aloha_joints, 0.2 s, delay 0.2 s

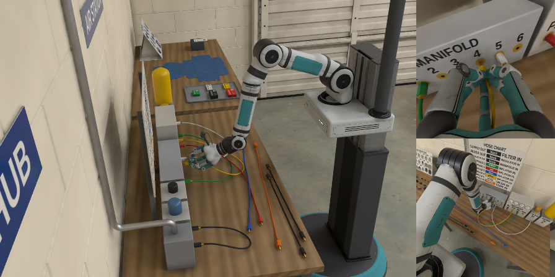R joints -7 59 108 22 -50 150, 725 7 64, 86 -19 -47, -51 -31 -80, 7, tips 0 -11 141, 11 -5 143, 9 7 142, -9 7 142, -10 -5 143. Torso joints 774. Base. Camera 805 1659 1118, -9 -87 -49, -99 13 -5
[-0.116, 1.029, 1.888, 0.382, -0.868, 2.623, 0.04, 0.000, -0.011, 0.141, 0.011, -0.005, 0.143, 0.009, 0.007, 0.142, -0.009, 0.007, 0.142, -0.010, -0.005, 0.143, 0.774, 0.000, 0.000, 0.000]

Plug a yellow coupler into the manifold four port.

[-0.116, 1.042, 1.868, 0.383, -0.861, 2.620, 0.09, 0.000, 0.006, 0.128, -0.019, 0.006, 0.116, -0.012, -0.016, 0.116, 0.012, -0.016, 0.116, 0.019, 0.007, 0.116, 0.774, 0.000, 0.000, 0.000]
